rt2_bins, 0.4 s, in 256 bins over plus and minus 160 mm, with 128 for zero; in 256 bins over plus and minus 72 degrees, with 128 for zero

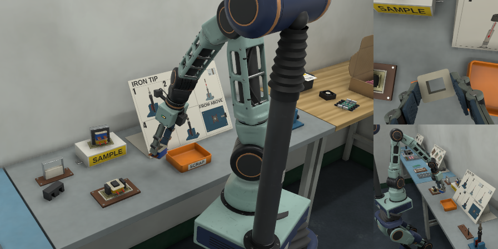R 415 -96 919, 32 1 -95, 5 -100 1, 51. Camera -348 885 1675, 49 -73 -48, -82 -57 3

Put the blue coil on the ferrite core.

0 143 183 129 128 128 176 182
